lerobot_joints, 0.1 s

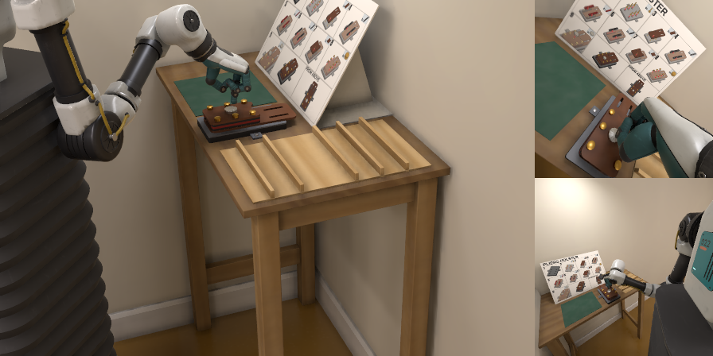R joints 1 7 115 -18 -87 39, 414 -325 69, 0 0 -100, 75 -66 0, 0, tips 29 51 84, 16 54 126, 6 44 78, -10 40 71, -24 39 69. Torso joints 438. Base. Camera -1104 -1148 851, 78 38 -50, 42 -91 -4
{"j1.pos": 1.3, "j2.pos": 6.6, "j3.pos": 114.5, "j4.pos": -17.7, "j5.pos": -87.2, "j6.pos": 39.2, "grip.pos": 0, "thumb_x.pos": 28.8, "thumb_y.pos": 51.2, "thumb_z.pos": 84.1, "index_x.pos": 16.3, "index_y.pos": 54.3, "index_z.pos": 126.4, "middle_x.pos": 6.0, "middle_y.pos": 44.1, "middle_z.pos": 78.0, "ring_x.pos": -10.3, "ring_y.pos": 40.3, "ring_z.pos": 71.3, "little_x.pos": -23.7, "little_y.pos": 39.1, "little_z.pos": 68.9, "t1.pos": 437.5, "forward.pos": 0.0, "left.pos": 0.0, "turn_left.pos": 0.0}

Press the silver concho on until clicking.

{"j1.pos": 1.3, "j2.pos": 6.6, "j3.pos": 114.5, "j4.pos": -17.7, "j5.pos": -87.2, "j6.pos": 39.2, "grip.pos": 0, "thumb_x.pos": 22.5, "thumb_y.pos": 45.6, "thumb_z.pos": 80.9, "index_x.pos": 16.4, "index_y.pos": 51.6, "index_z.pos": 125.5, "middle_x.pos": 5.9, "middle_y.pos": 43.5, "middle_z.pos": 75.4, "ring_x.pos": -9.9, "ring_y.pos": 40.0, "ring_z.pos": 66.3, "little_x.pos": -22.1, "little_y.pos": 38.6, "little_z.pos": 60.1, "t1.pos": 437.5, "forward.pos": -0.1, "left.pos": -0.1, "turn_left.pos": 0.0}
